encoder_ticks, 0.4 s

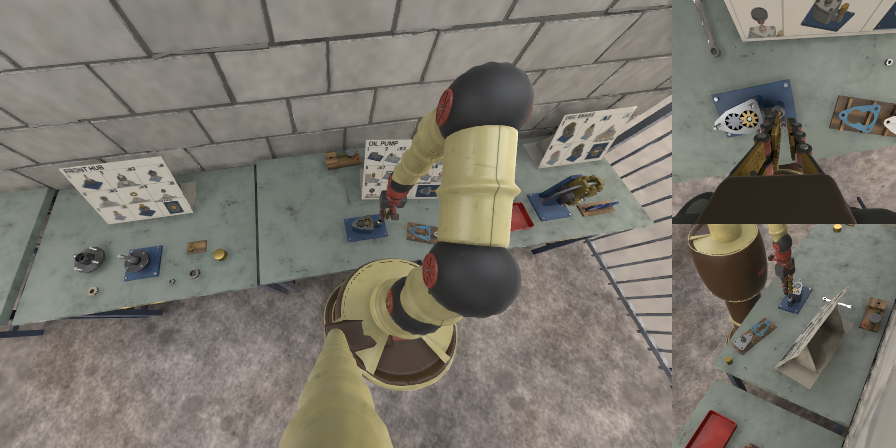R joints 12 7 49 109 -2 14 -3, 406 -80 132, 0 -1 -100, -12 -99 1, 10. Torso joints 410. Base. Camera 32 184 1027, 37 -5 -93, -12 -99 0
2182,2133,2611,3285,2025,2211,2014,10,410,0,0,2048

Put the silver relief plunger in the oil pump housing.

2165,2160,2626,3268,2044,2187,1993,0,410,0,0,2048
